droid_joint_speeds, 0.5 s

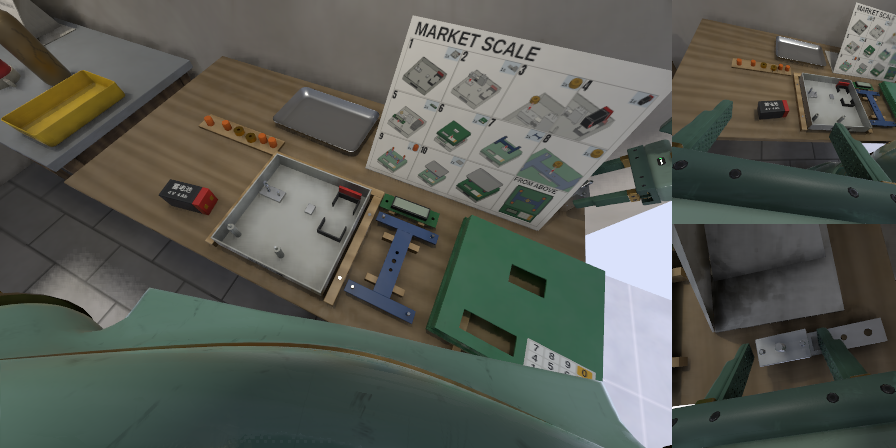R joints 63 56 -37 54 -121 114 -126, 552 -467 54, 11 55 -83, 98 -21 -1, 72. L joints -28 40 109 120 -105 135 -75, 199 497 305, 77 -40 -50, -43 -90 5, 110. Torso joints 250. Base. Camera 165 12 463, 44 8 -90, 19 -98 0

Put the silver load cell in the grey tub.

[0.01, 0.00, -0.01, -0.01, 0.00, 0.01, -0.01, 0.62, 0.00, 0.00, 0.00, 0.00, 0.00, 0.00, 0.00, 0.00, 0.000, 0.000, 0.000, 0.000]
